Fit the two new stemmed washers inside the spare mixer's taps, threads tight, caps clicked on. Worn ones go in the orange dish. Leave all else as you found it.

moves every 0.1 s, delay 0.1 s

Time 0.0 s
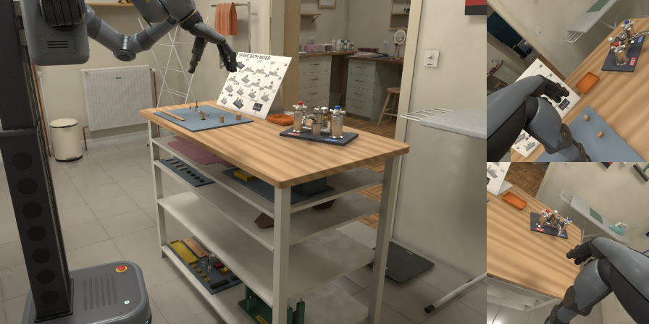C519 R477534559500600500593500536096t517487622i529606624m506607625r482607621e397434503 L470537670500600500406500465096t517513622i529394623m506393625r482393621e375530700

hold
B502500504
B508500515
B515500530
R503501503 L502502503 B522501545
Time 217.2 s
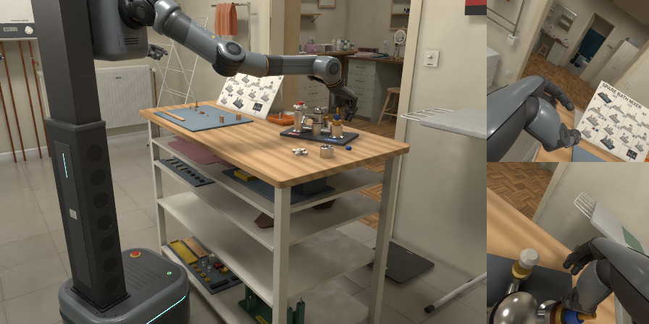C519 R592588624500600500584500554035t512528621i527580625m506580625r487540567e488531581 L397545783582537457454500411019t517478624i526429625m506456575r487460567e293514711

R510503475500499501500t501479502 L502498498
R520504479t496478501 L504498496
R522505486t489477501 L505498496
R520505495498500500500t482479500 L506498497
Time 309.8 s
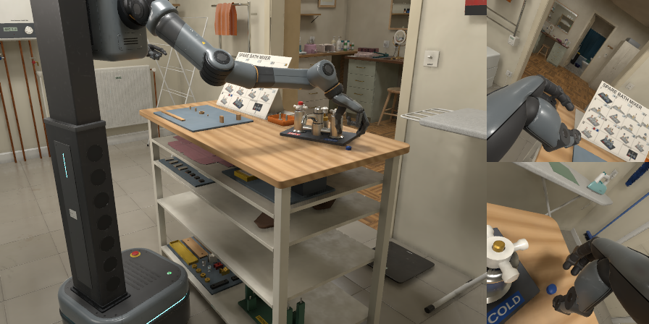C519 R592593589500600500597500477047t517515623i526578625m506578625r487540567e481536571 L396544783582537458454500411019t517478624i526429625m506456575r487460567e293515711

R500511500
hold
hold
hold
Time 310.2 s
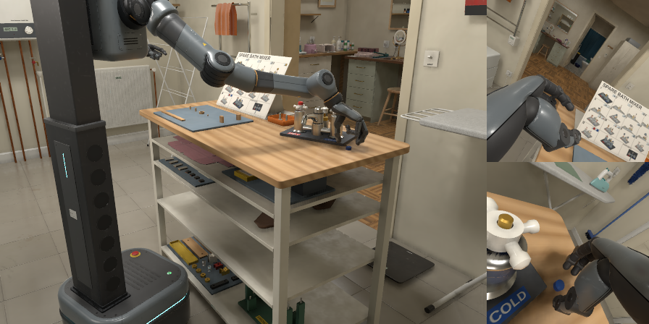C519 R592598589500600500597500477047t517515623i526578625m506578625r487540567e481537573 L396544783582537458454500411019t517478624i526429625m506456575r487460567e293515711

hold
R500506500t500505500i500495500m500495500
R501512499
R501513499t500505500i500495500m500495500
R501511499t500504500i500495500m500495500
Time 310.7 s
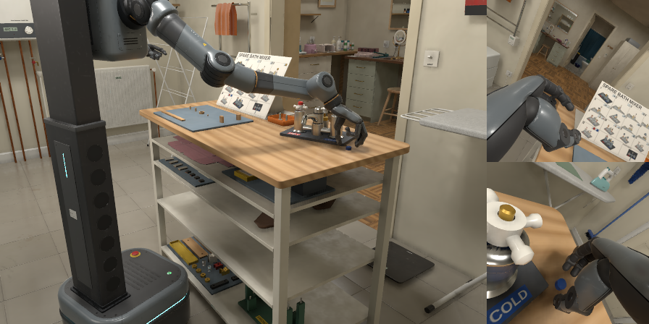C519 R592601588500600500597500477040t517518624i526575625m506575625r487540567e481537574 L396544783582537458454500411019t517478624i526429625m506456575r487460567e293515711

R500508500t500504500i500495500m500495500
Rt500504500i500495500m500495500
R499502500t500504500i500495500m500495500
Rt500504500i500495500m500495500
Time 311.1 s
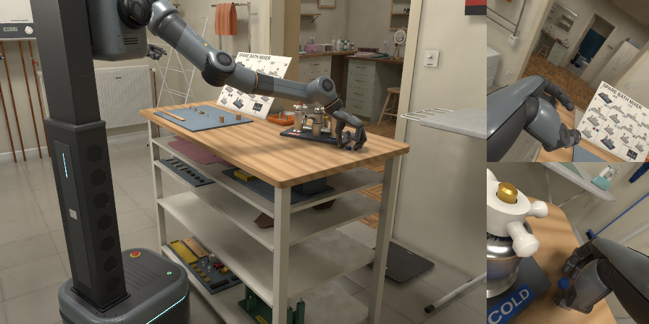C519 R592604588500600500597500477031t517522624i526569625m506569625r487540567e482537576 L396544783582537458454500411019t517478624i526429625m506456575r487460567e293515711

Rt500505500i500495500m500494500
Rt500505500i500495500m500494500
Rt500506500i500495500m500494500
Rt500506500i499495500m500494500
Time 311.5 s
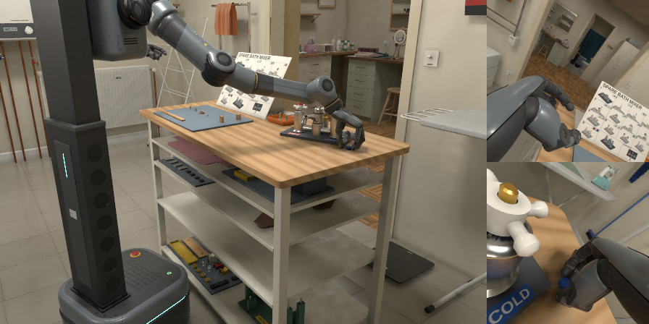C519 R592604588500600500597500477021t517525624i525564625m506562625r487540567e482537576 L396544783582537458454500411019t517478624i526429625m506456575r487460567e293515711

Rt500507500i499495500m500494500
Rt500508500i499494500m500494500
Rt500505499i500499499m500498499
Rt501509498i500498499m500498498r500500499
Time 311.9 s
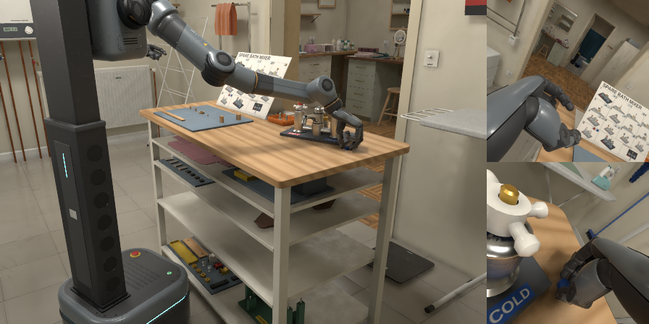C519 R592603588500600500597500477013t516528625i525559625m506556626r487540567e482537576 L396544783583537458454500411019t517478624i526429625m506456575r487460567e293515711

Rt501513496i500496498m500496497r500500497
Rt501515496i500494498m500495497
R500501500t501513496m500494497r500500497
R500494500r500500497
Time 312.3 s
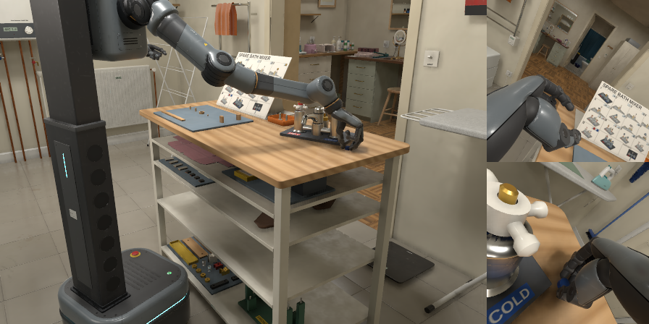C519 R592603588500600500597500477012t517529624i525559625m506556625r487540564e482537576 L396544783583537458454500411019t517478624i526429625m506456575r487460567e293515711

R501485500r500500497
R501477499r500500497
R499474499
R500472500r500501497
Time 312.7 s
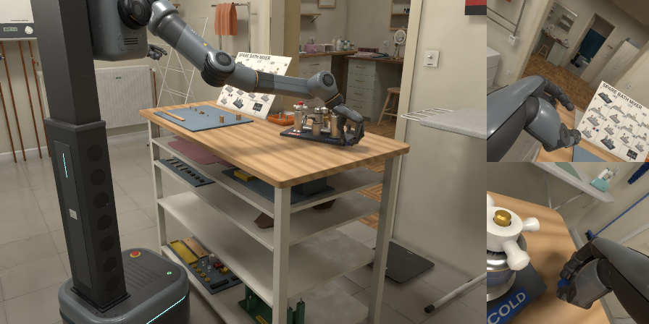C519 R593598588500600500597500477011t517530624i525559625m506556625r487540561e481537573 L397544783582537458454500411019t517478624i526429625m506456575r487460567e293515711

R500474500
R501473501
R501473501r500501499e503491491
R499473506500497501500
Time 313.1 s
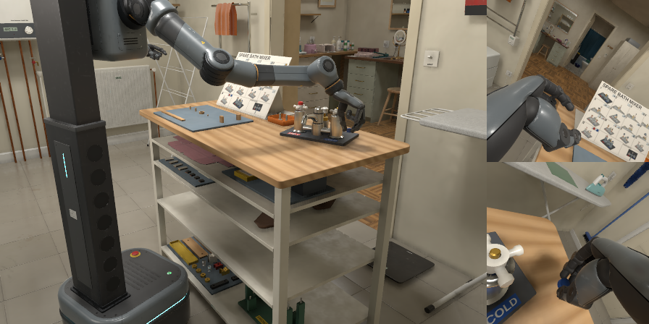C519 R592586588500600500597500477011t517530624i525559625m506556625r487541558e481535569 L396544783582537458454500411019t517478624i526429625m506456575r487460567e293515711

R497473514500494501500
R495475525501489500500r500501499
R494479534500485500500
R493480538500483501500
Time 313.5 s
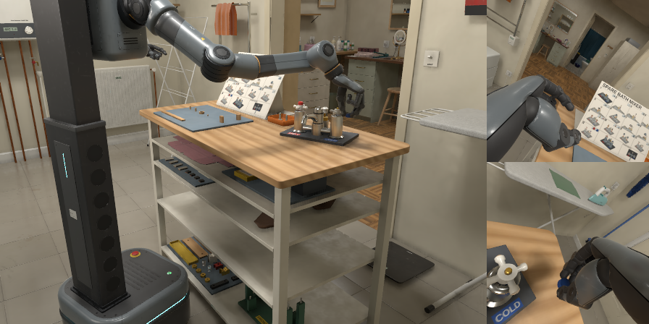C519 R591574594500600500599500486011t517530624i525559625m506556625r487542557e482532566 L396544783582537458454500411019t517478624i526429625m506456575r487460567e293515711

R493481537501483501500
R494486532501484500500
R495492526500487500500
R496503516500492501500
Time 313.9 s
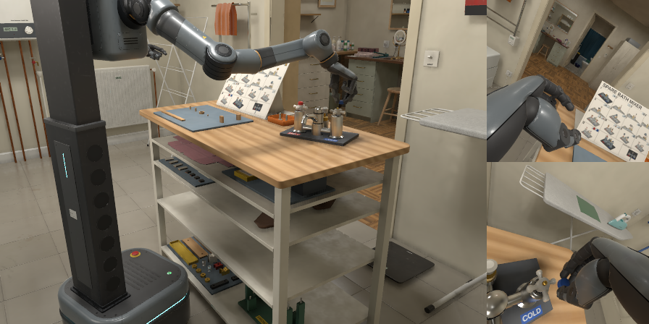C519 R588567610500600500599500512011t517530624i525559625m506556625r486543556e483531567 L396544783582537458454500411019t517478624i526429625m506456575r487460567e293515711

R498511509
R499510504
hold
hold
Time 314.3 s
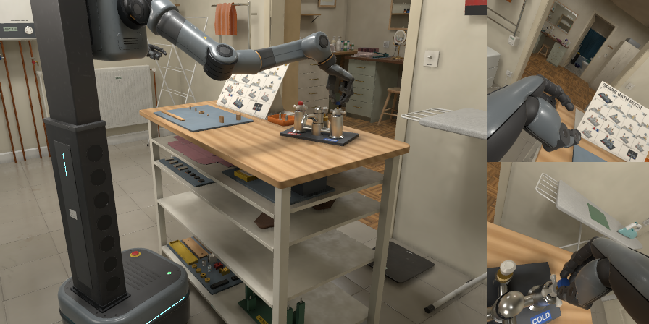C519 R587569615499600500598501519011t517530624i525559625m506556625r486543556e484532569 L396544783582537458454500411019t517478624i526429625m506456575r487460567e293515711

hold
R500500499
hold
hold
R500500499
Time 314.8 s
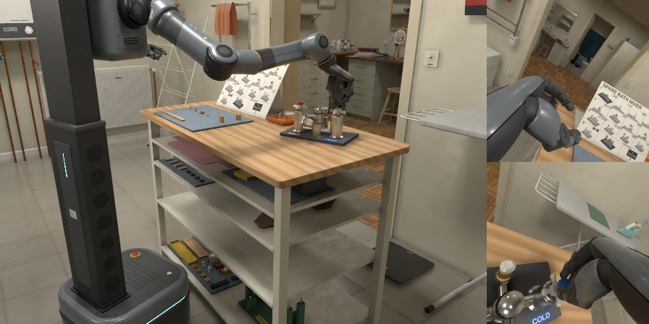C519 R587569615499600500598501519011t517530624i525559625m506556625r486543556e484532569 L396544783582537458454500411019t517478624i526429625m506456575r487460567e293515711

hold
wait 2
R500503500t502517495i499491497m500492497
R499506501500500499500t502519494i499490496m500491496
R499507501
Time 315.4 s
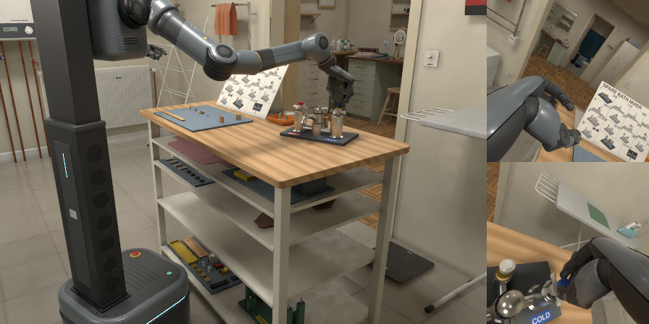C519 R587570615500600500598501519011t517530624i525559625m506556625r486543556e483532569 L396544783582537458454500411019t517478624i526429625m506456575r487460567e293515711

R499507500t502519494
R499507500
R500508500
R500510500
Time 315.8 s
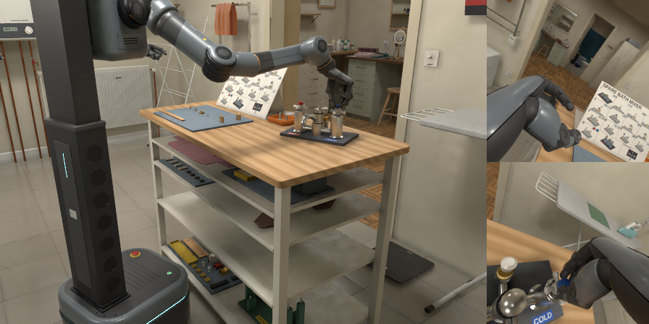C519 R587572615501600500598499519010t516530624i525558624m506555624r486543556e483533569 L396544783582537458454500411019t517478624i526429625m506456575r487460567e293515711

R500509501
hold
R500508502 L501500501
R500505502
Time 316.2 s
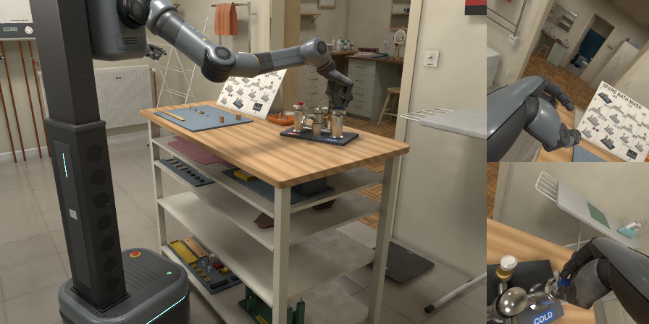C519 R587574615501600500598499518010t516530624i524558624m506555624r486543556e482533569 L396544783582537458454500411019t517478624i526429625m506456575r487460567e293515711

R499502502
R499499502
R499496502
R499495502
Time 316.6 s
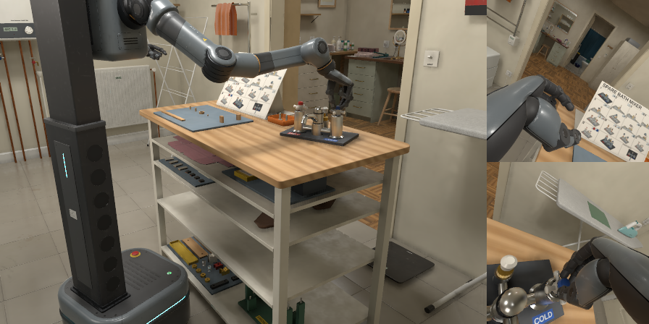C519 R587573615500600499598500518010t516530624i525558624m506556625r486543556e482533569 L397544783582537458454500411019t517478624i526429625m506456575r487460567e293515711

R499495502
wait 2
Rt501510498i500495499m500495498
R499496501t500499500i500499500m500499500 L500501500
Ri500501500m500501500
Rt500499499i500501499m500501499 L499500500
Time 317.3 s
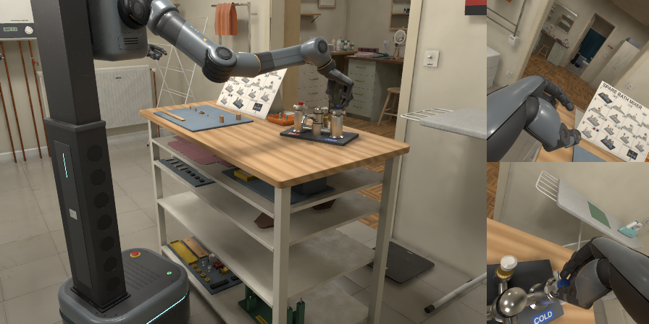C519 R587573615500600500598500518013t516529624i525559625m506557626r486543556e482533569 L397544783582538458454500411019t517478624i526429625m506456575r487460567e293515711

Rt500498499i500502499m500502499
R500497501t500497500i500503500m500502499
R500491501t500493500i501509500m500512499r500499504
R499482500t501489500i501513500m500518499r500499505
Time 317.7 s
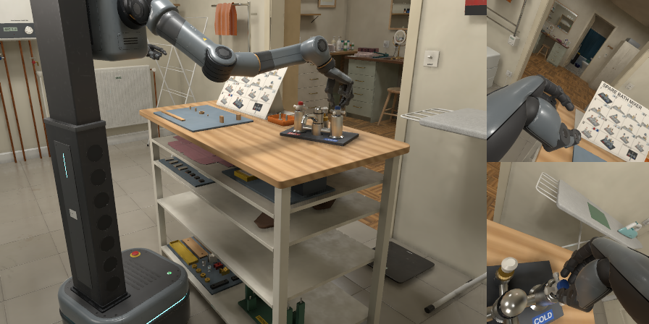C519 R587572615500600500598500519018t516526623i525562624m506560625r486543557e483533569 L396544783583537458454500411019t517478624i526429625m506456575r487460567e293515711

R495471498t501485500i502517500m500519500r500499505
R489465497t501483500i502518500m500517500r500499505
R480465496t500483500i502518500m500516500r500499505e495493481
R474469495m500512500r500499504
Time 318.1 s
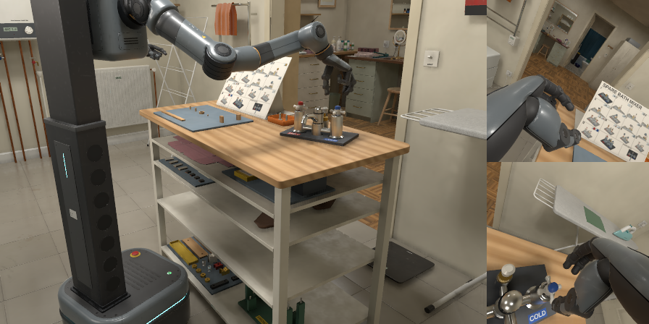C519 R583559615501600500598499519058t517509624i527583624m506583624r487541563e483531566 L396544783582537458454500411019t517478624i526429625m506456575r487460567e293515711

R477476495500500501500t500495500
R484485497
R493493499
hold
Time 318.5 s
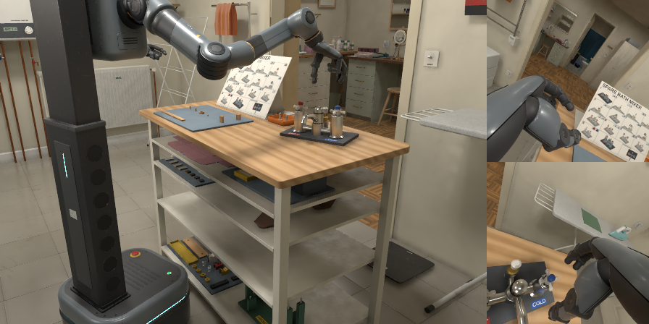C519 R574550613500600500598500519075t517501624i528592624m506592624r487540566e479530559 L396544783582537458454500411019t517478624i526429625m506456575r487460567e293515711

hold
R500500500 L500500500
hold
hold
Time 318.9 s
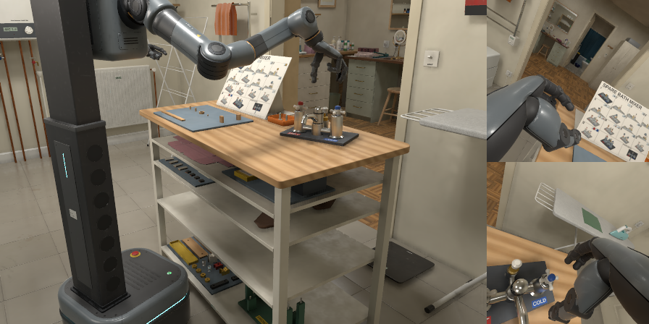C519 R574550613500600500598500519075t517501624i528592624m506592624r487540566e479529558 L396544783582537458454500411019t517478624i526429625m506456575r487460567e293515711

hold
R500500501
hold
hold
hold
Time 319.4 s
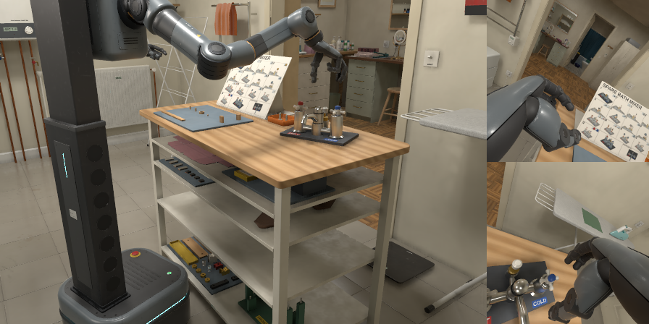C519 R574550613500600500598500519075t517501624i528592624m506592624r487540566e480529559 L396544783582537458454500411019t517478624i526429625m506456575r487460567e293515711

hold
hold
hold
hold
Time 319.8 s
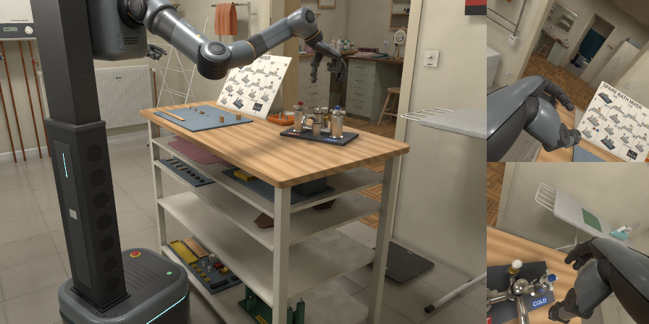C519 R574550613500600500598500519075t517501624i528592624m506592624r487540566e480529559 L396544783582537458454500411019t517478624i526429625m506456575r487460567e293515711

hold
hold
hold
hold
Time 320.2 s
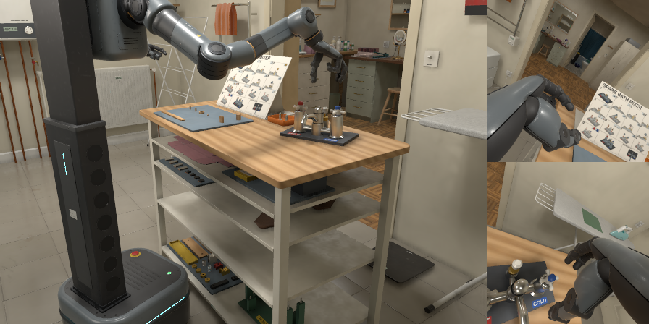C519 R574550613500600500598500519075t517501624i528592624m506592624r487540566e480529559 L396544783582537458454500411019t517478624i526429625m506456575r487460567e293515711

done
